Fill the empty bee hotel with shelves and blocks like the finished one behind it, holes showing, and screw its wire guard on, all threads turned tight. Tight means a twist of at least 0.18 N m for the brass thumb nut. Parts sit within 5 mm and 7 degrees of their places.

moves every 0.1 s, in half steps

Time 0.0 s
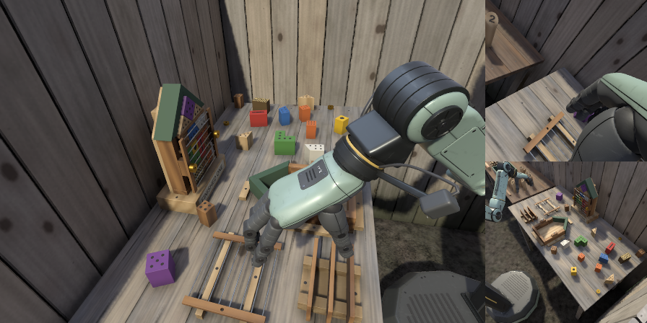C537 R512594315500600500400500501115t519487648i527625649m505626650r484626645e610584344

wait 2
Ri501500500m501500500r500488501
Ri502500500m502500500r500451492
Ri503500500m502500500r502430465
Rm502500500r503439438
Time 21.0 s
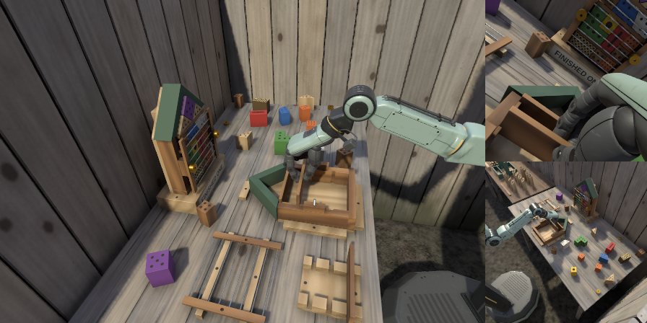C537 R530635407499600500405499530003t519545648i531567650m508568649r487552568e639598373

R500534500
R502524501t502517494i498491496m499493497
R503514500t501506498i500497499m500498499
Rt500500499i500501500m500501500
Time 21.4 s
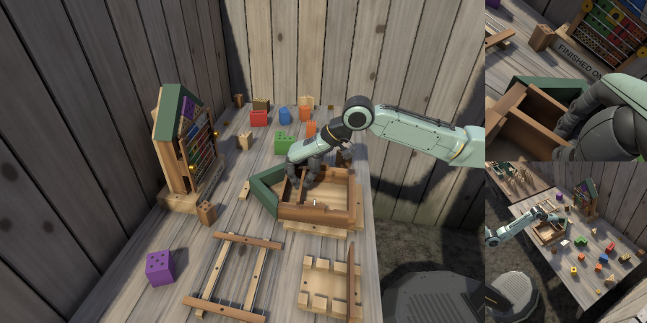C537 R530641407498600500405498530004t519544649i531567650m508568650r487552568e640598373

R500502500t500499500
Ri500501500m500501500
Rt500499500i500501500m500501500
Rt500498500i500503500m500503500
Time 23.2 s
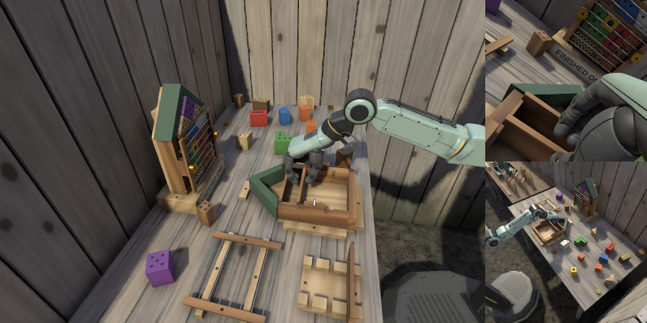C537 R530634406498600500405498530019t519537649i531575650m508576650r487548579e640598373

R509450437
R515464406
R518478389500498497500
R518484382
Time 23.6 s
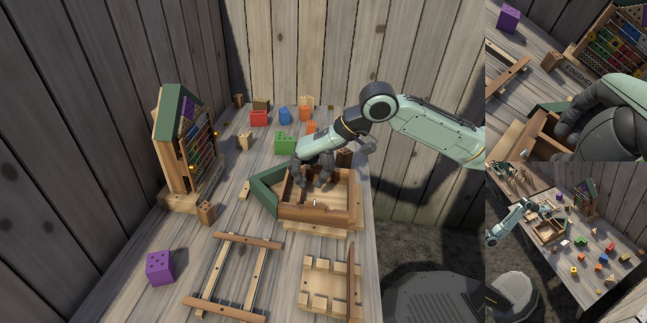C537 R532626391498600500405498530021t519536649i531576650m508577650r487548579e643599368

R518492379
R518498379
R519502377
R518504379498498499500
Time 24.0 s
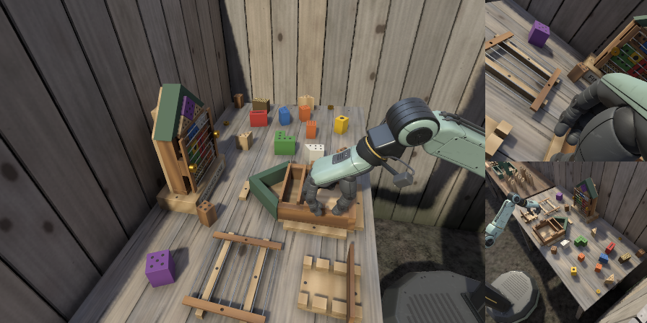C537 R538624361499600500405499530021t519536649i531576650m508577650r487548579e648600363

R520510380
R519518384498498496500
R516526402
R512532424
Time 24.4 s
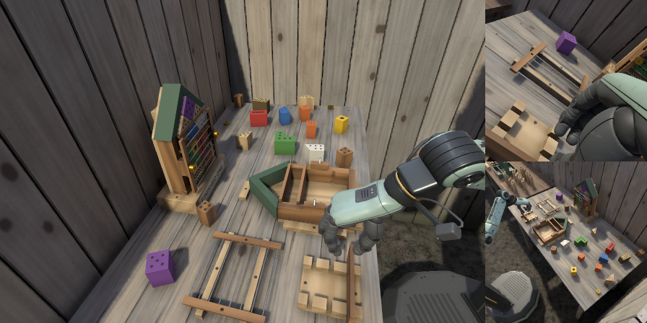C537 R542628337500600500404500529021t519536649i531576650m508577650r487548579e649600359

R507534453
R503530480
R501518496
hold
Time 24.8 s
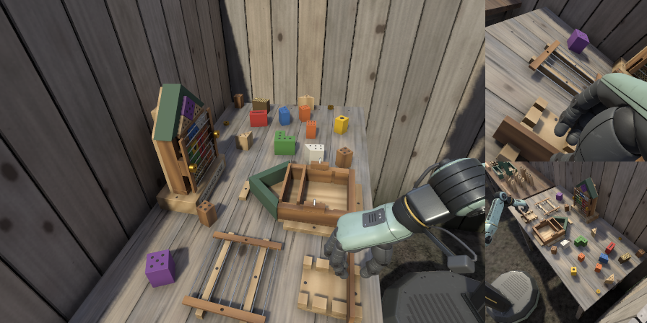C537 R543634330500600500404501529021t519536649i531576650m508577650r487548579e649600358

hold
hold
R499504502
R498508503
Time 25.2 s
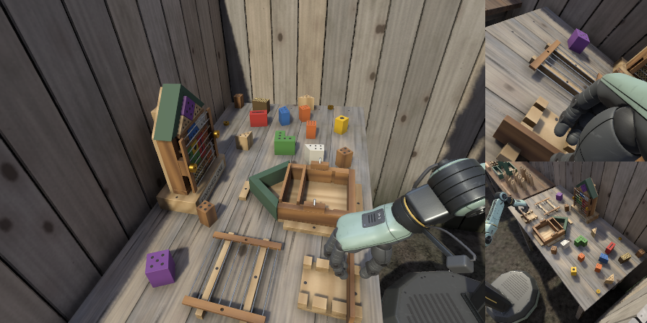C537 R543635330501600500404501529021t519536649i531576650m508577650r487548579e650600358

R500510503
R502510501
R500518500
R498524499
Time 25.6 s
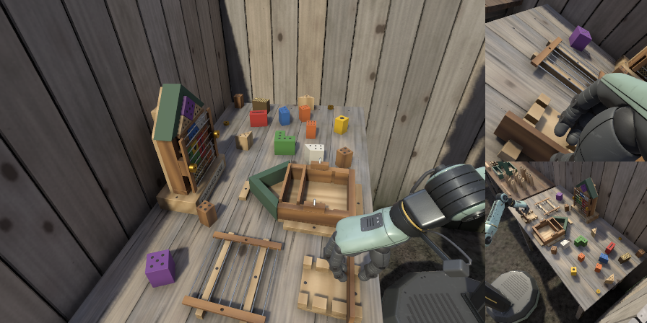C537 R543638330501600500404501529021t519536649i531576650m508577650r487548579e650600358

R500524500
R500518500
R500510500
hold
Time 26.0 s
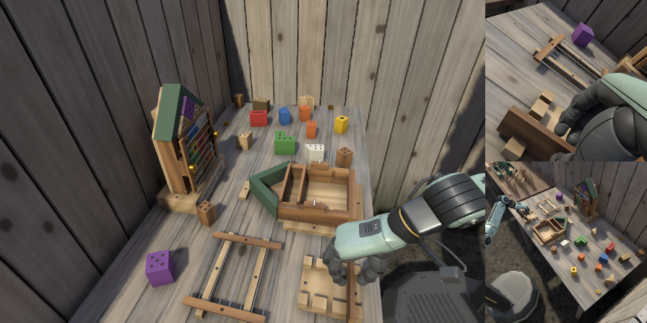C537 R543642330501600499404501529021t519536649i531576650m508577650r487548579e651601359

hold
Rt500502500i500499500m500498500
Rt500506500i500496500m500495500
hold
Rt500505500i500496500m500495500
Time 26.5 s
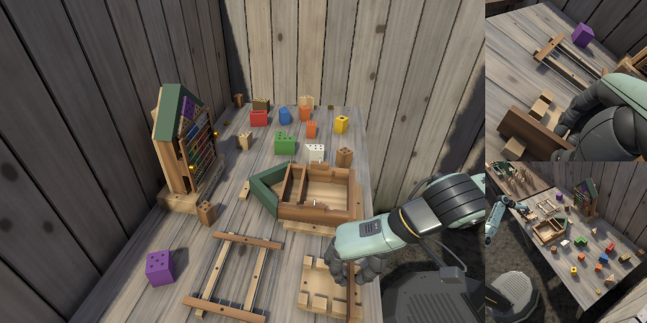C537 R543642330500600499404501529013t519541649i531573650m508573650r487548579e651601359

Rt500505500i500496500m500495500
Rt500504500i500496500m500495500
Rt500505500i500496500m500495500
Rt500500499i500495500m500500499
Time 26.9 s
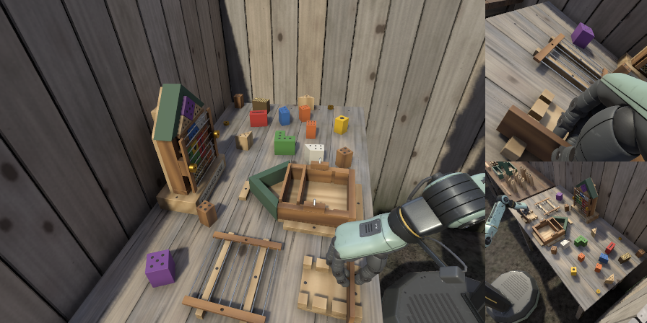C537 R543641330500600499404501529006t519544650i531569650m508569651r487548579e651601359

Rt501505498i499499499m500497498
Rt502514495i499496498m499493497r500500498
Rt502523492i498493497m499490496r500500496
Rt503524491i498490496m499489495
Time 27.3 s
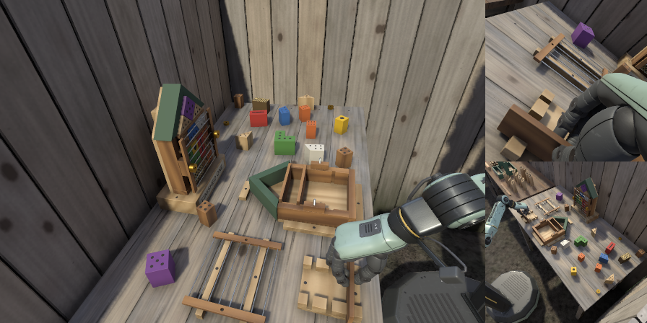C537 R543642330500600500404501529004t519546648i531569650m508568650r487548577e651601359

Rr500500496
Rr500500497
Rr500500497
Rt502522492r500501497
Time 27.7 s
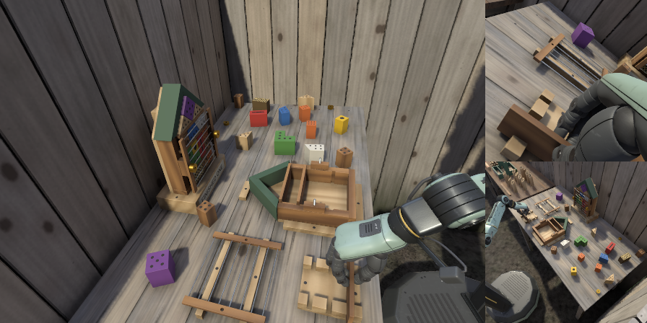C537 R543642330500600500404501529003t519546648i530568649m508568650r487548573e651601359

hold
R500496500r500501497
R500484500
R500470500m499488495r500501497
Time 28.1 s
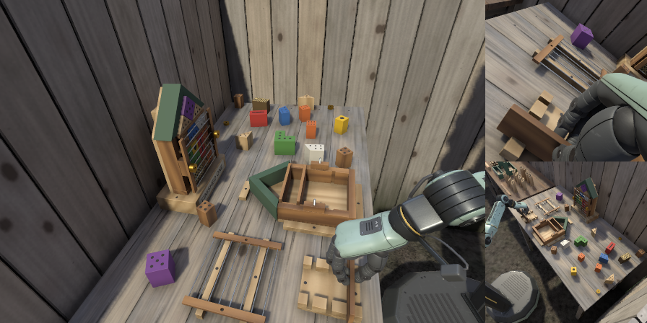C537 R543639330500600500404501529003t519546648i530568649m508568650r487550570e651601359

R501454506
R501444516
R505448541r500502499
R509458569503502500500
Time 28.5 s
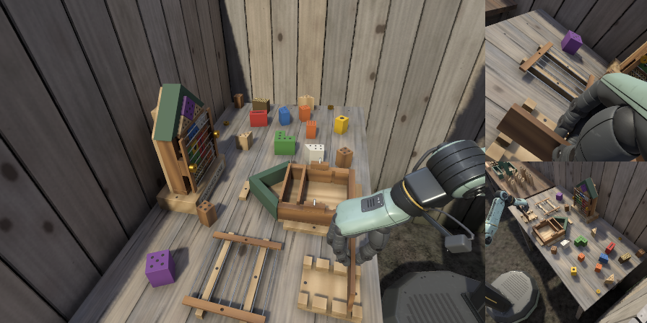C537 R544628337500600500404500529003t519546648i530568649m508568650r487551568e650600359

R512470594
R513478607503500500500
R514486612503500500500
R514490612504502501500
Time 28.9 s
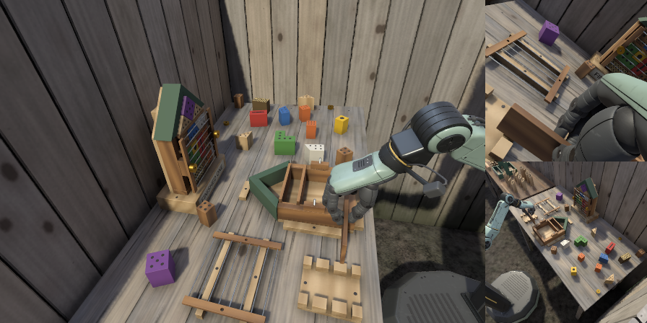C537 R546624361500600501404500529003t519546648i530568649m508568650r487552567e654601363

R515494614
R515496611504502498500
R515498611506502499500
R512500608
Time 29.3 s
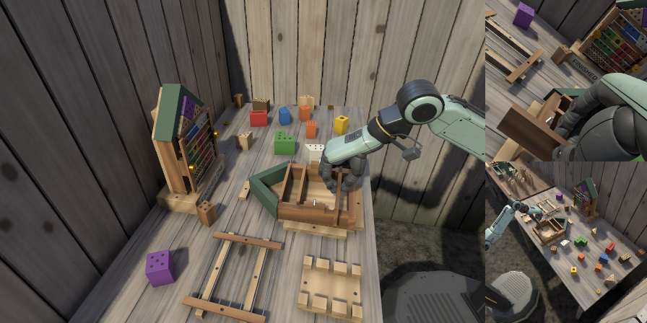C537 R549623385500600503405499530003t519546648i530568649m508568650r487552567e656601365

R512502594503502500500
R510506577503502500500
R506510549
R502514527
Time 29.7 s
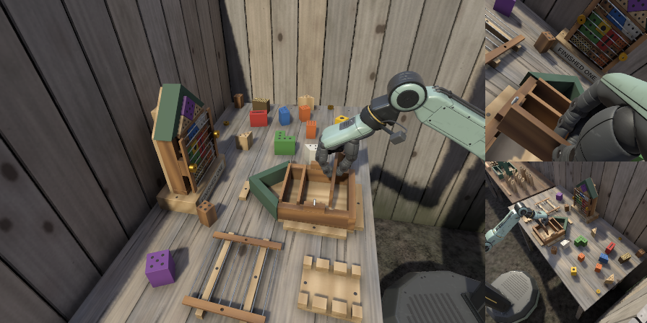C537 R551625399500600504405499531003t519546648i530568649m508568650r487552567e656601367

R503510510
hold
hold
hold
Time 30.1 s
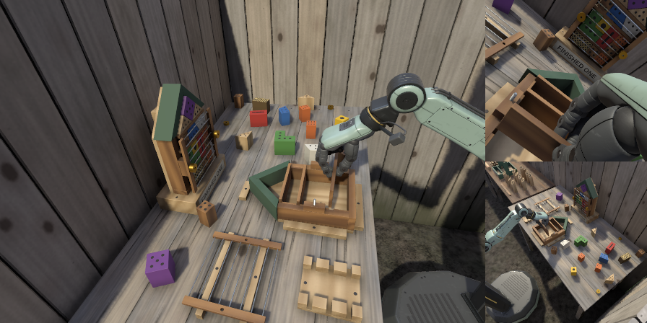C537 R551626401501600505405499531003t519546648i530568649m508568650r487552567e656601367

R498500499503498500500
R498500499506496499500
R500500497504494498500
R501498496503494500500
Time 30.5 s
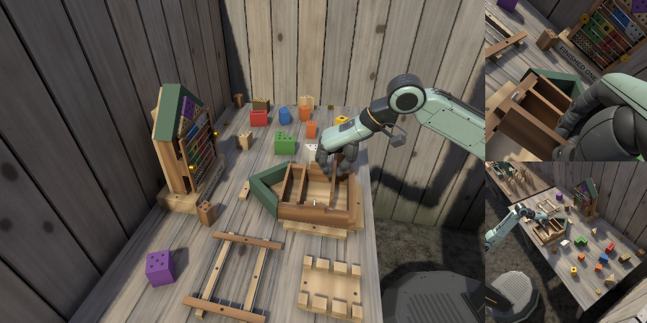C537 R551626400501600508404499528003t519546648i530568649m508568650r487552567e656601367

R501498498
hold
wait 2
R500502500
hold
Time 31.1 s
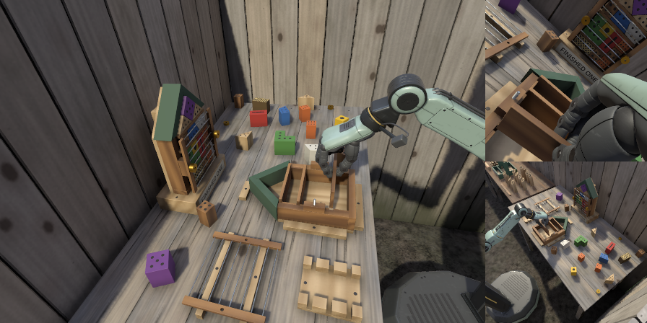C537 R551626400501600508404498527003t519546648i530568649m508568650r487552567e656601367

R503502500
R501502498
R500504500
R500508500
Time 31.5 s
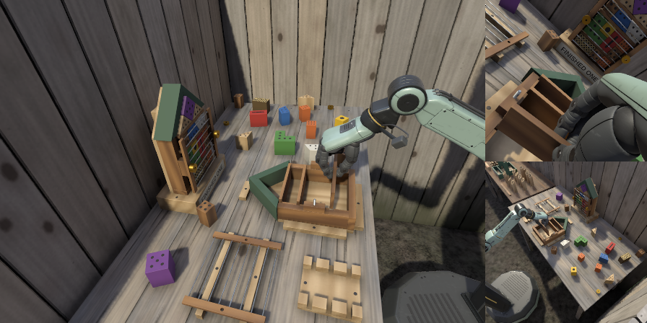C537 R551627400501600508404498527003t519546648i530568649m508568650r487552567e657601366

R500510500
R500508500497500500500
R502506501494500501500
R500506503494500501500
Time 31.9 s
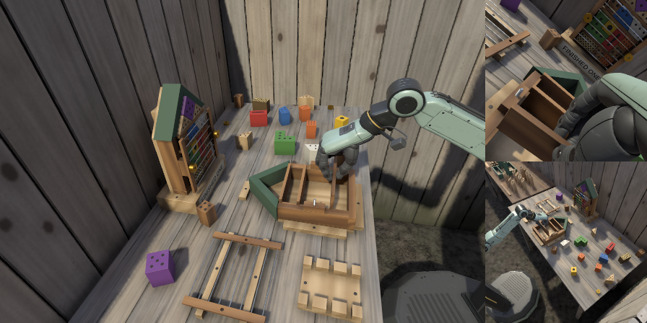C537 R551629400501600506404499527003t519546648i530568649m508568650r487552567e657601366

R502506504496500502500
R502506504496500502500
R502506501496500502500
Rt501522492i499491497m499488494
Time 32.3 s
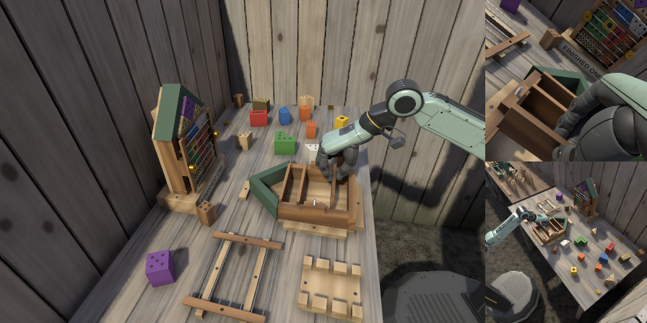C537 R551630401499600503404499527003t519546648i530568649m508568650r487552567e658601366

hold
hold
R500512500
R500526500
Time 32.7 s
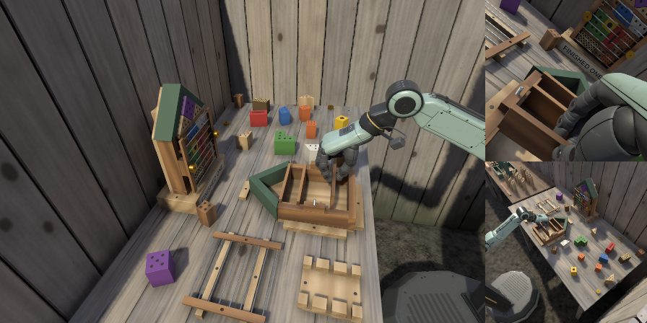C537 R551631401499600502404498527003t519546649i531568650m509568650r487552567e658601366

R502536501
R502540501
R500534500
R500524500t500516494i498493497m499491495
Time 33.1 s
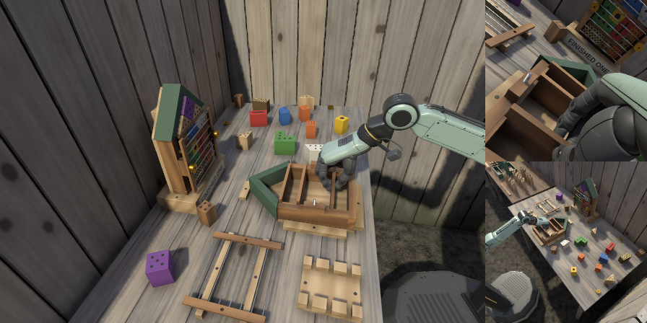C537 R552639401499600502404499527003t519546649i531568650m509568650r487552567e660601365

R500512500t500506498i499498499m500497498
Rt500499500i500501500m500501500
hold
R500502500t500499500i500501500m500501500
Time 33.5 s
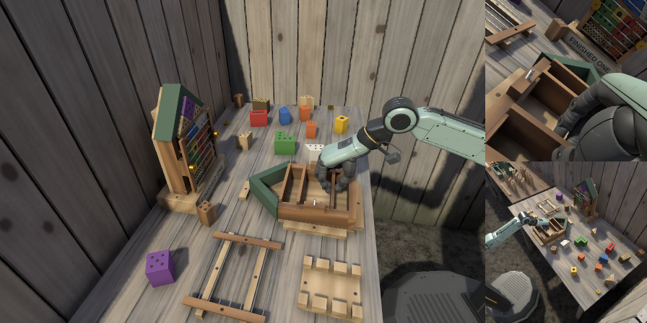C537 R552641401499600502404498527007t519544649i531570650m509569650r487552567e661601365

Ri500501500
Rt500498500i500503500m500503500
Rt500494500i500505500m500506500r500498503
Rm499504500r500497507
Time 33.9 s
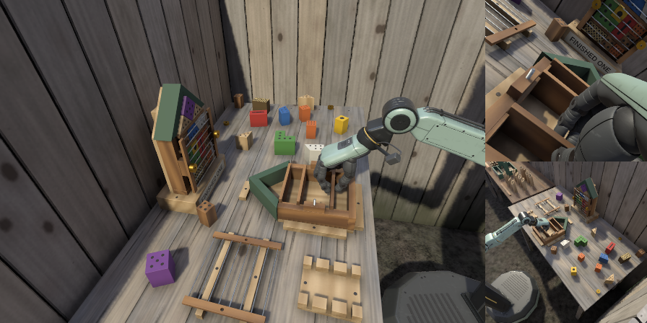C537 R552641401499600502404498527010t519543649i531572650m509571650r487552567e661601365

Rt500496500i500502500r500497508
Rr500498508
Ri500499501r500499506
hold
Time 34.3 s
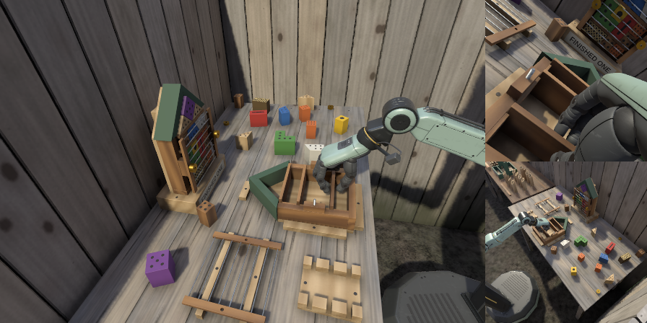C537 R552641401499600502404498527018t519538649i531575650m508575650r487548578e661601365

Ri500499500
hold
R500496500
R500482500
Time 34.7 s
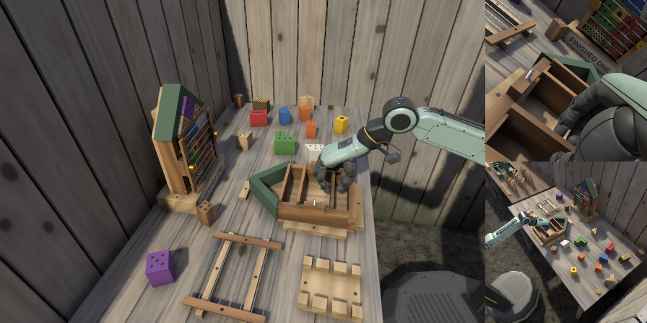C537 R552640401499600502404498527017t519538649i531574650m508575650r487548579e661601365

R500468497
R495460486500504500500
R489458472498512499500
R481464448498522499500
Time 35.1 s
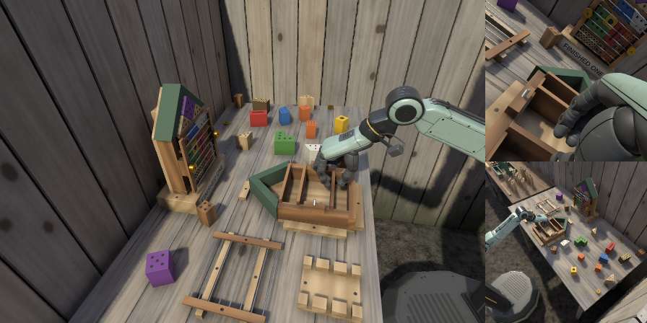C537 R550631397499600502406499534017t519538649i531574650m508575650r487548579e659601366

R473470430498528499500
R469476417498532499500
R469480412498536499500
R467482413498536499500
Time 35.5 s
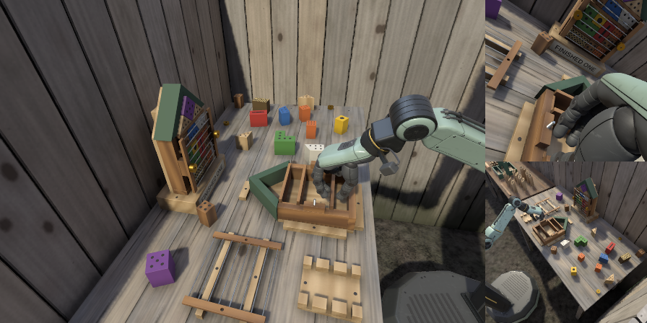C537 R544626378500600501418499557017t519538649i531574650m508575650r487548579e653601364

R469484417497534500500
R476488435497526500500
R483490455498518499500
R491494476498510499500
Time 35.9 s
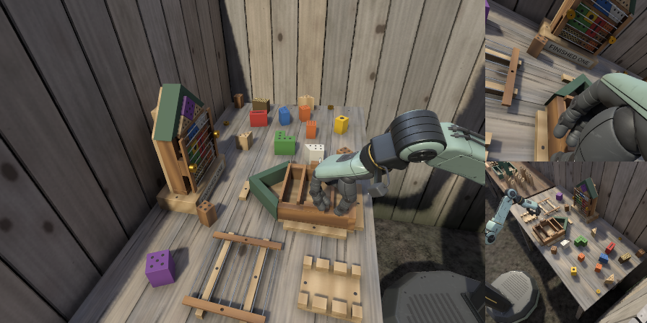C537 R539624365500600501429500571017t519538649i531574650m508575650r487548579e643599361

hold
hold
hold
B503500496
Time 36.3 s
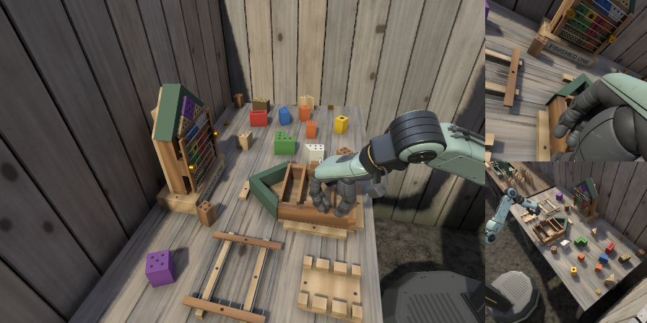C537 R539624365500600500430500571017t519538649i531574650m508575650r487548579e642599360

B510500487
B520500475
B529499463
R495504504 B536498453
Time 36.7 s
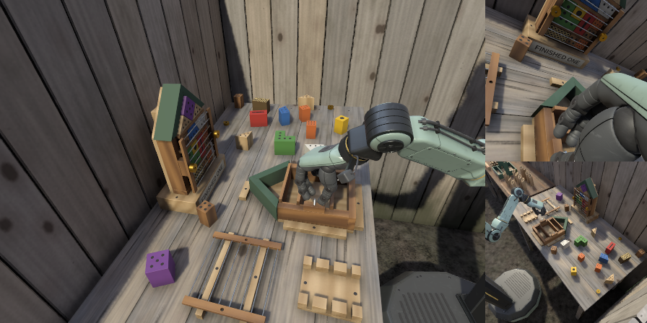C537 R530624378500600500436500577017t519538649i531574650m508575650r487548579e634599363

R496502505 B541498447
B545498445
B547498441
B547497440
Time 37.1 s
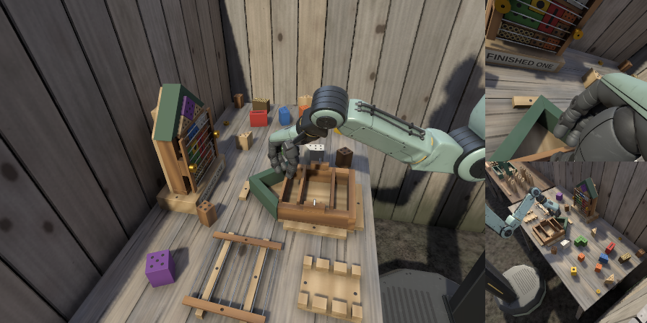C537 R515624407500600500450500587017t519538649i531574650m508575650r487548579e615599374

B544497442
B540498449
B535498457
B528499465
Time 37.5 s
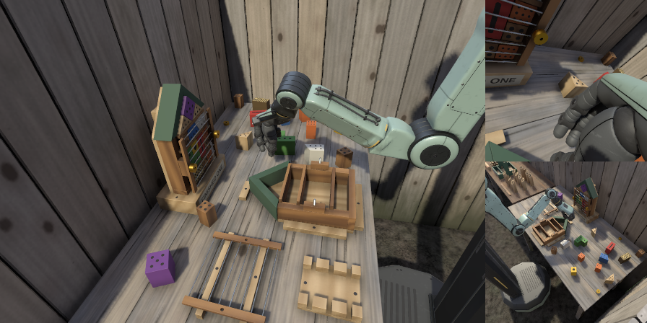C537 R507624431501600500463501593017t519538649i531574650m508575650r487548579e600599386

R502498497 B520499476
B511499487
R501498496
hold
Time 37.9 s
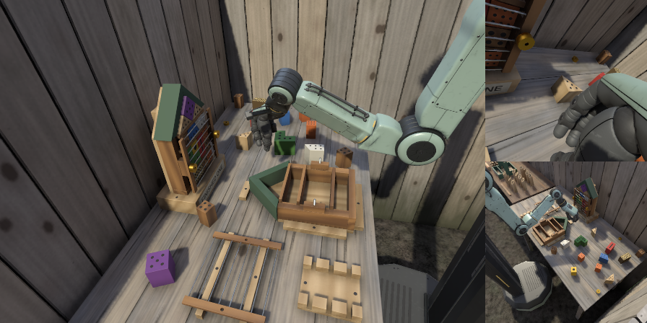C537 R505624440501600500467501595017t519538649i531574650m508575650r487548579e595599391

hold
hold
hold
R494502485500494500500t500499500i500502500m500501500 B500500500
